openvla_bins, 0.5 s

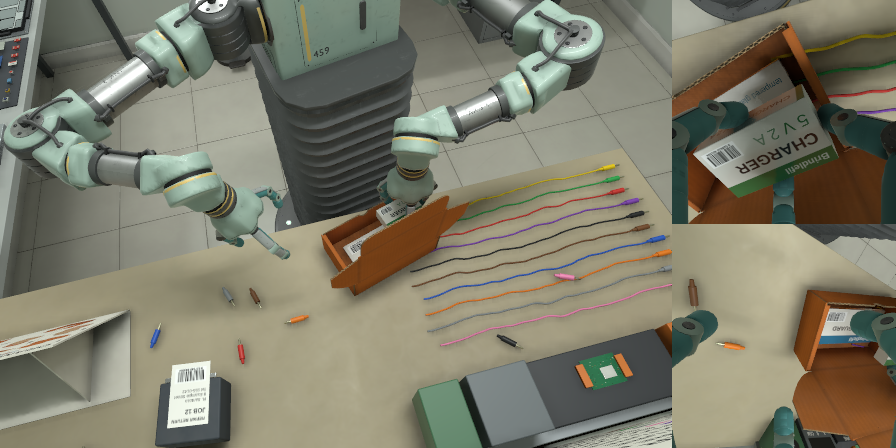R -135 17 851, 35 34 87, 92 -30 -25, 107, tips 0 -62 146, 53 31 146, -53 30 146. L 153 -32 955, 7 48 88, 87 -46 18, 59, tips 0 36 146, 33 -19 146, -33 -19 146. Base. Camera 944, -7 -49 -87

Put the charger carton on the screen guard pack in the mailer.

128 128 128 128 128 128 192 128 128 128 128 128 128 128 128 128 105 141 122 128 128 128 79 128 128 128 128 128 128 128 128 128 128 128 128
